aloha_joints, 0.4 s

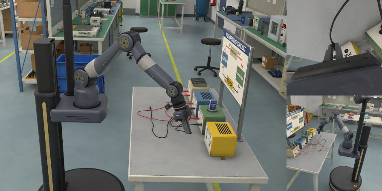R joints 29 55 69 1 34 -2, 613 -303 78, 34 -18 -92, 46 89 0, 10. Torso joints 504. Base. Camera 343 -1799 853, 2 93 -37, 100 -1 3
[0.505, 0.954, 1.196, 0.016, 0.595, -0.038, 0.09, 0.504, 0.000, 0.000, 0.000]

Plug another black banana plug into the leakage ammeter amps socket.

[0.529, 1.054, 1.038, 0.208, 0.691, -0.497, 0.00, 0.504, 0.000, 0.000, 0.000]
